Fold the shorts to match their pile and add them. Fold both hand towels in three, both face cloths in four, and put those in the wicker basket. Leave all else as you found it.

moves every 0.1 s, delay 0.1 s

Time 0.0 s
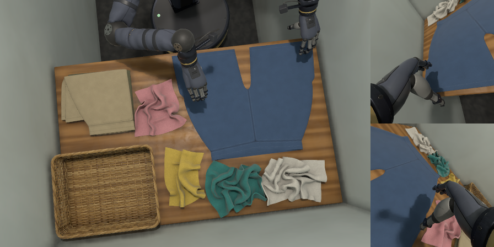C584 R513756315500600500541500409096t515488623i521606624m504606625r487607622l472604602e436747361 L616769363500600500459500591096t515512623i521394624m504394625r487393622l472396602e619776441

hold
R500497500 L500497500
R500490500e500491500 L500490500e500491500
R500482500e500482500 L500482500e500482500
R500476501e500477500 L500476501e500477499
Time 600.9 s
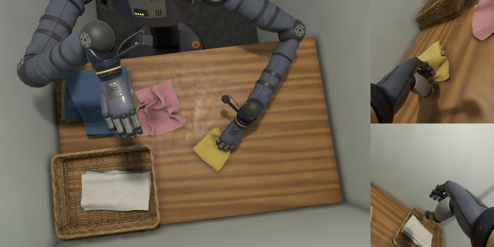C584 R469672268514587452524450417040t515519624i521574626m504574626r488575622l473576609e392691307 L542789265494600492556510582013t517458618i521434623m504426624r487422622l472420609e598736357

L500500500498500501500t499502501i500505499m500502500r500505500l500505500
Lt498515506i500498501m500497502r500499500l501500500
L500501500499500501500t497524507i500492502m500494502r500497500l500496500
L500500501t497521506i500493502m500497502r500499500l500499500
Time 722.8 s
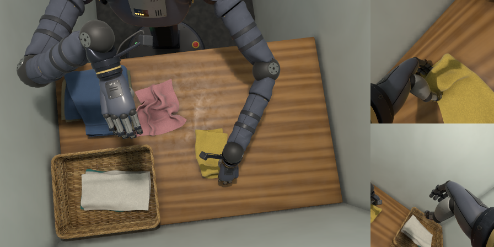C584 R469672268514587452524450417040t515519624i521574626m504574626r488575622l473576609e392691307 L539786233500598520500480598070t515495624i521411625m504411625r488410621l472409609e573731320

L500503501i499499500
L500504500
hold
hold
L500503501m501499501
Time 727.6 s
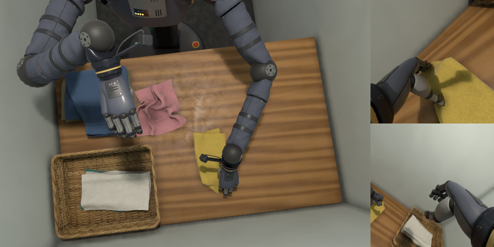C584 R469672268514587452524450417040t515519624i521574626m504574626r488575622l473576609e392691307 L539788222500600501500499600096t516512623i521396625m503395625r487398622l473402605e571733319

L501502503t500505498m500494499r500496500l499494497
L501502503i501498499r500497500
L500501502m501497500
L500501501t500501499
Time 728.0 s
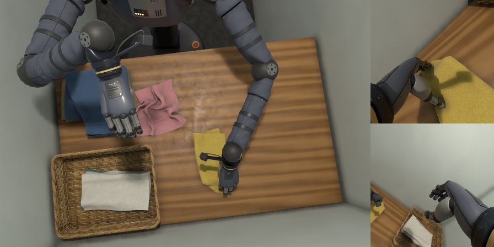C584 R469672268514587452524450417040t515519624i521574626m504574626r488575622l473576609e392691307 L540788223500600501500499600096t516516621i521396625m504390624r487393622l472396603e572734320

Lt500499500m501500500
Lt499498500i500496498m500501500
Lt500497501m500502501
Lt501496501i500495498m500502501
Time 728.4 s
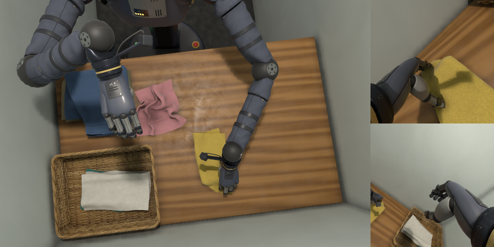C584 R469672268514587452524450417040t515519624i521574626m504574626r488575622l473576609e392691307 L540788223500600501500499600096t515515621i521396625m504390624r487393622l472396602e572734321

Lt501496501m500503501
Lt501496501i500495498m500504501
Lt501496501i500495498m500504501
Lt502497500m500505500
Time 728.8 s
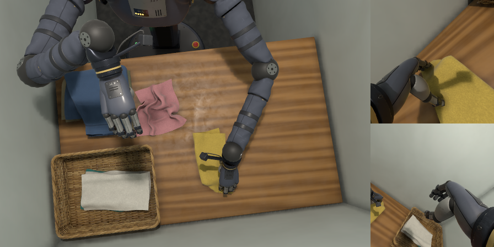C584 R469672268514587452524450417040t515519624i521574626m504574626r488575622l473576609e392691307 L540788223500600501500499600096t516511622i521395624m504391625r487393622l472396602e572734321

Lt503498500i500497499
Li500499500
Li500501500
Lm499502501
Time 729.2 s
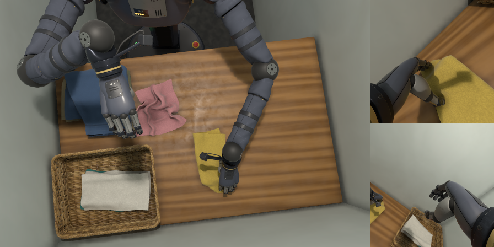C584 R469672268514587452524450417040t515519624i521574626m504574626r488575622l473576609e392691307 L540788223500600501500499600096t518510622i521393624m504394625r487393622l472396602e572734321

Lt500499500
hold
hold
hold
Lt499499500
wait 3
Lm500501501
Lt499499501
hold
hold
Lt499499500m501501500
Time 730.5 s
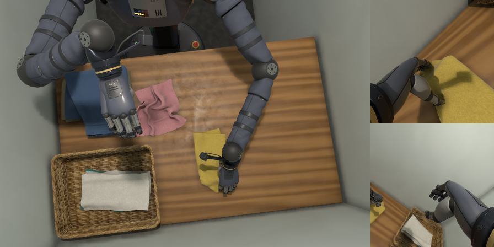C584 R469672268514587452524450417040t515519624i521574626m504574626r488575622l473576609e392691307 L539788223500600501500499600096t517508623i521395624m504394626r487393622l472396602e572734321

hold
Lt498499500
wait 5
Lt499500500
L500499500m500501500
L500495500t499498501i500502501m500503500r500502500l500501501
L500490500i500500501m500502500r500501500l500501500
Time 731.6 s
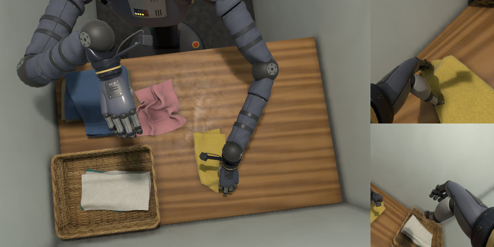C584 R469672268514587452524450417040t515519624i521574626m504574626r488575622l473576609e392691307 L539788223500600501500499600096t516508623i521395624m504394625r487393622l472396602e572733320

L499486501500499500500t499498502i500503502m500504500r500504500l500503502
L496487505499497500500t500500501m500502500
L494490509499496500500t500499501i500503501m500503500r500504500l500501501
L492494512499496500500t500496501i500501501m500499500r500503500l501503501
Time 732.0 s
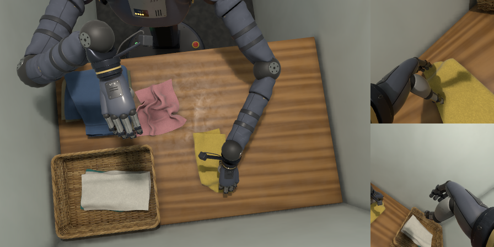C584 R469672268514587452524450417040t515519624i521574626m504574626r488575622l473576609e392691307 L538783225500600501497499600094t515507624i521398625m504398625r487397622l471398604e573732321

L491495512499497500500t500491501i500504501m500501500r500505500l501504502
L491497512499497500500t500497500i500504500m500505500r500505500l500502501
L492498512499497500500t500499499i500505499m500505500r500505500l500502501
L492500513t500500499i500503498m500505500r500504500l500502501
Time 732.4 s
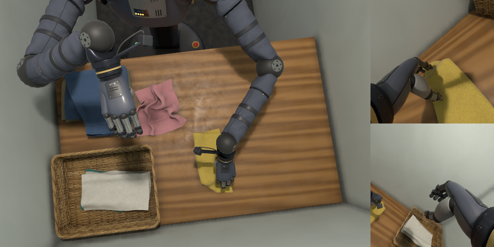C584 R469672268514587452524450417040t515519624i521574626m504574626r488575622l473576609e392691307 L535781230500600499492501600083t515501625i521405627m504401625r487403622l472401605e576732323

L492502513i500503498m500505500r500505500l500505502
L492504513t500497500m500505500r500504500l500505502
L492505512t500496500i500503500m500505500r500504500l500502501
L494504509t500496500m500504500l500503501
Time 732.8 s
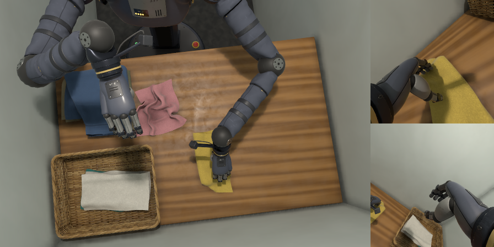C584 R469672268514587452524450417040t515519624i521574626m504574626r488575622l473576609e392691307 L531782235500600498491502600077t515500625i521408625m504407625r487408622l472406607e578733325

L496504506t500499500i500502500m500501500
Lt500493500i500505500m500502500r500501500
L499501501t500498500i500501500m500501500
Lt500492500i500504500m500503500r500506500l500505501
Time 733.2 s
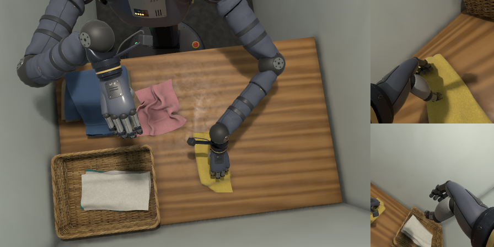C584 R469672268514587452524450417040t515519624i521574626m504574626r488575622l473576609e392691307 L530783237500600499491501600069t515495625i521412625m504410625r488410621l472409608e578734326

Lt500502500i500498500m500501500r500501500l501502501
Lr500499500
L500502500
L500504500l500498499
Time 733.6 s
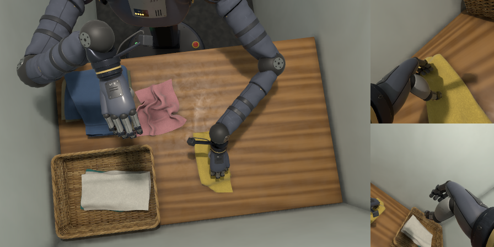C584 R469672268514587452524450417040t515519624i521574626m504574626r488575622l473576609e392691307 L530783237500600499491501600068t515494625i521411625m504411625r487411622l473411609e578734326

L500508501
L500509500
L500508500
L500506500
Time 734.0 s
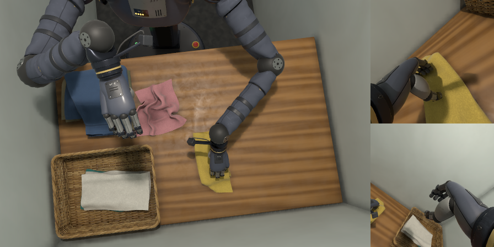C584 R469672268514587452524450417040t515519624i521574626m504574626r488575622l473576609e392691307 L530787237500600499491501600069t515495625i521411625m504411625r488410621l473412609e578736326

Lm500499500
L500503501
Li501500500
hold
Lm499499500r500501500
L500503501499500500500i500501500
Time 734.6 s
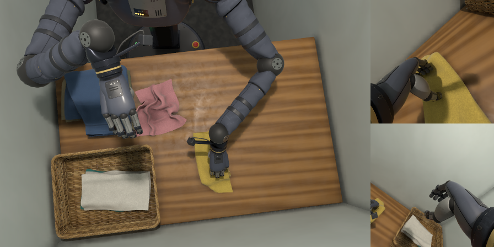C584 R469672268514587452524450417040t515519624i521574626m504574626r488575622l473576609e392691307 L530787237500600498491502600070t515495625i521410625m504411625r488410621l473412610e578736327

Lt500501499
hold
L500502500500500500500
hold
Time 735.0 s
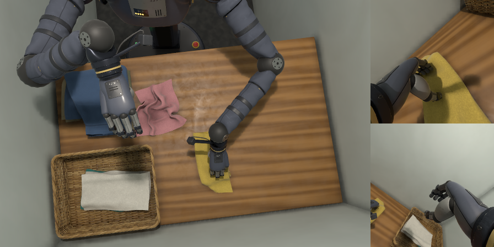C584 R469672268514587452524450417040t515519624i521574626m504574626r488575622l473576609e392691307 L530787237500600496491504600070t515496624i521411625m504411625r488410621l473412610e578736327

Lm500499500
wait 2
Lt501497500m501500500r500504500l499499500
Lt501490501i500504500m500502500r500506500l499502500
Lt501484500i500508500m500504500r500506500
Lt501480499i500511500m500506500l500503499
Lt501483498i500510500m500506500r500505500l500503499
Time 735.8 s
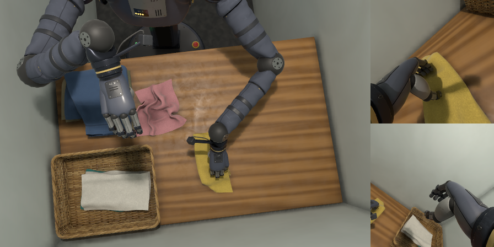C584 R469672268514587452524450417040t515519624i521574626m504574626r488575622l473576609e392691307 L530787237501600496491504600062t515489624i521413625m504412625r488415621l473414610e578737327

Lt501486498i500510500m500508500r500507500l500505500
L500502500500500500500t500492499i500508500m500508500r500509500l500507500
Lt499498500m500507500r500508500l500507500
L500502501t499501501m500505500r500506500l500506500
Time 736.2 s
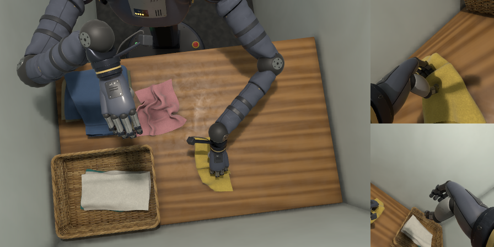C584 R469672268514587452524450417040t515519624i521574626m504574626r488575622l473576609e392691307 L530787237501600496491504600034t516471622i521425625m504420625r488421621l473420609e578737327

Lt499504501i500499500m500502500r500503500l500502500
L500502501500500500500t499507501i500499500m500502500r500501500
Lt499509501i500498500r500499500l500498500e501497500
Lt500505501i500501500m500504500r500501500l500501500
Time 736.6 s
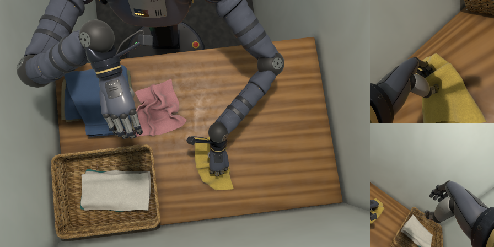C584 R469672268514587452524450417040t515519624i521574626m504574626r488575622l473576609e392691307 L530787237501600495491505600033t515473623i521427625m504424625r488426621l473425609e578737327

Lt500498500i500502500m500501500r500504500l500504500
L500502501500500500500t501490499i500505500m500501500
Lt501483496i500508498m500502499
Lt501484496i500508498m500504499r500503500l500502500
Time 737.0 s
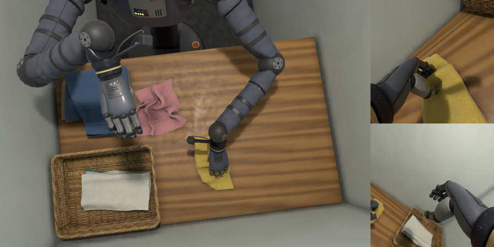C584 R469672268514587452524450417040t515519624i521574626m504574626r488575622l473576609e392691307 L530787237501600495491505599033t515475624i521429625m504425625r488429621l473427609e579736327

Lt501488497i500507498m500504499r500503500l500503500
L501502500499500500500i500505500m500504500r500503500
Lr500503500l500503500
L501501501499499500500t500496499i500505499m500503500r500503500l500503500
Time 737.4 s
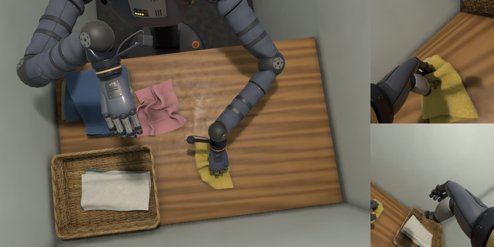C584 R469672268514587452524450417040t515519624i521574626m504574626r488575622l473576609e392691307 L530788237501600494492506599014t516461621i521435624m504429624r488432621l473430609e579736327

Lt500495499i500505499m500503500r500504500l500503500
L500501500499500500500i500505499m500503500
L500501500t500494499i500505499m500503500l500502500
Li500506499m500503500r500502500l500502500
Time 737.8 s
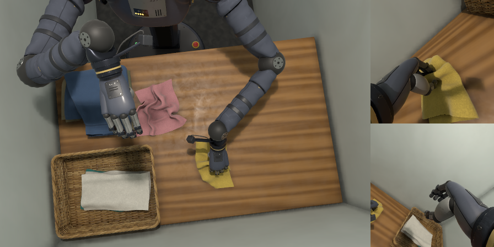C584 R469672268514587452524450417040t515519624i521574626m504574626r488575622l473576609e392691307 L530788237501600492491508599011t516460621i521437624m504432624r488435622l472433609e579736328

Lt500493498m500503500r500503500
Li500507498m500503499l500502500
L500501501500500500500t500492497i500507498m500504499r500503500l500502500
hold
Li499507498
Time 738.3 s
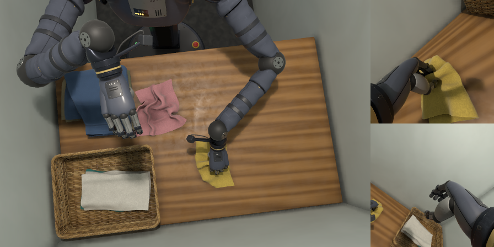C584 R469672268514587452524450417040t515519624i521574626m504574626r488575622l473576609e392691307 L530788237501600492491508599009t516460622i521437625m504434624r488438622l472437609e579736328

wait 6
L500496500
L500491500501500500500
L500483499502500500500i500508498
L500477499r500501500
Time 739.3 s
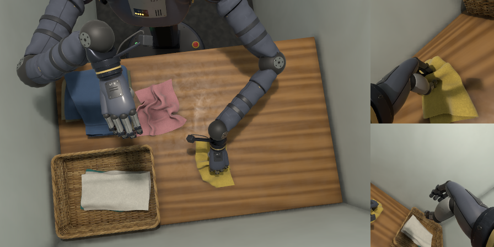C584 R469672268514587452524450417040t515519624i521574626m504574626r488575622l473576609e392691307 L530786238501600493491507599009t516460622i520437625m504435624r488439622l472437609e579736328

L500475499
L499475499499501500500l500501500
L498476499499502500500
L497476498498502500500
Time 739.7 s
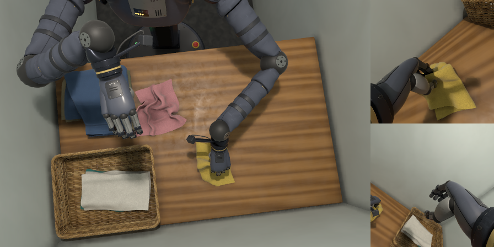C584 R469672268514587452524450417040t515519624i521574626m504574626r488575622l473576609e392691307 L530776237501600493492507599009t516460622i521438625m504435624r488439622l472437609e580732327

L497476497498501500500
L497476497498501500500e500490496
L496476496498502500500e501489497
L497477496497502500500e500491497
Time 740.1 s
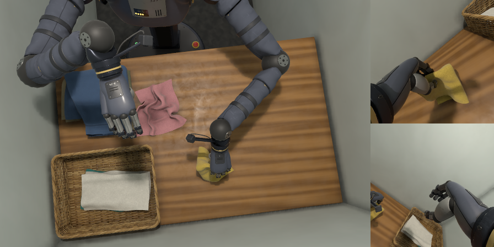C584 R469672268514587452524450417040t515519624i521574626m504574626r488575622l473576609e392691307 L528766236501600490494510599009t516460622i521438625m504435624r488439622l472438609e580728325

L496478495496502500500e499491496
L496478494496502500500e499493497
L495478493495502500500
L495479492495502500500
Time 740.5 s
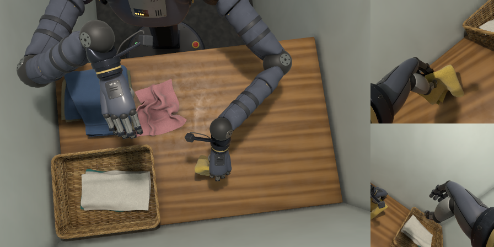C584 R469672268514587452524450417040t515519624i521574626m504574626r488575622l473576609e392691307 L527756233500599485497515599009t516460622i521438625m504435624r488439622l472438609e580725324

L495483493496502500500
L496488494497502500500
L498494497
hold
